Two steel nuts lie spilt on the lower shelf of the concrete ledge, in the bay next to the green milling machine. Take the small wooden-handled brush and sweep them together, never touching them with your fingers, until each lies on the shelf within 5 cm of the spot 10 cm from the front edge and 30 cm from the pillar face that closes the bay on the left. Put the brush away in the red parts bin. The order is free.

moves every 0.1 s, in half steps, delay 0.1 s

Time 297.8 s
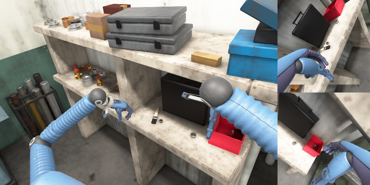C533 R562630380500600500571500571116t515473639i523611642m506611642r489611637e610612262 L460683460497599514408503461036t515484644i524433642m507433642r491468571e337698433

L584514543510526500500e592546535
L590512544511528502500
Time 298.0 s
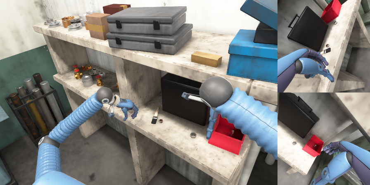C533 R562630380500600500571500571116t515473639i523611642m506611642r489611637e610612262 L471686467498598518404503472035t515483644i524433642m507433642r491468571e351705439

L596512543513528502500
L596510543513528502500
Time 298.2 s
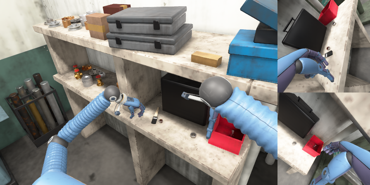C533 R562630380500600500571500571116t515473639i523611642m506611642r489611637e610612262 L479687470499598520402503480035t515483644i524433642m507433642r491468571e357707441

L596510543511528502500
L592510543511526502500
